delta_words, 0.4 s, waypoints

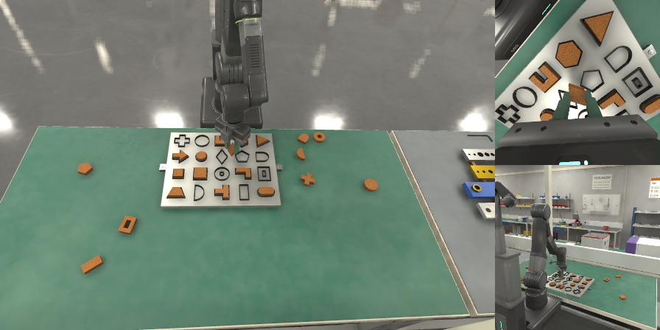R 2 787 650, 1 100 1, 83 0 -56, 28. Base. Camera 853, 6 80 59, 100 -7 0

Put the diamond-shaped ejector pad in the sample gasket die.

R left 35 down 7 near 7 ccw 5 close 28
